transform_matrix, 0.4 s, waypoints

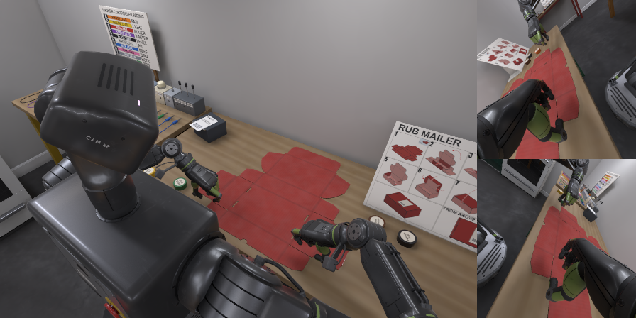R 369 -196 56, 2 10 -99, 19 98 10, 27, tips 16 17 106, 16 76 108, 6 43 74, -10 40 66, -21 39 59. L 367 180 43, 1 -11 -99, -16 98 -11, 28, tips 16 -17 107, 16 -76 107, 6 -43 74, -10 -40 66, -21 -39 59. Base. Camera -102 -349 797, 60 49 -64, 59 -80 -6
right matrix: -0.982 0.188 0.019 0.369 0.189 0.977 0.099 -0.196 0.000 0.101 -0.995 0.056; gripper: 0.027; thumb: 0.016 0.017 0.106; index: 0.016 0.076 0.108; middle: 0.006 0.043 0.074; ring: -0.010 0.040 0.066; little: -0.021 0.039 0.059
left matrix: -0.988 -0.156 0.014 0.367 -0.157 0.982 -0.107 0.180 0.003 -0.107 -0.994 0.043; gripper: 0.028; thumb: 0.016 -0.017 0.107; index: 0.016 -0.076 0.107; middle: 0.006 -0.043 0.074; ring: -0.010 -0.040 0.066; little: -0.021 -0.039 0.059
base: 0.000 0.000 0.000

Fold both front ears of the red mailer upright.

right matrix: -0.981 0.192 0.022 0.369 0.193 0.976 0.098 -0.195 -0.002 0.100 -0.995 0.042; gripper: 0.028; thumb: 0.016 0.016 0.107; middle: 0.007 0.043 0.074; little: -0.021 0.039 0.060
left matrix: -0.988 -0.156 0.015 0.368 -0.157 0.982 -0.106 0.179 0.002 -0.107 -0.994 0.040; thumb: 0.016 -0.017 0.106; index: 0.016 -0.077 0.107; ring: -0.010 -0.040 0.065; little: -0.021 -0.039 0.060
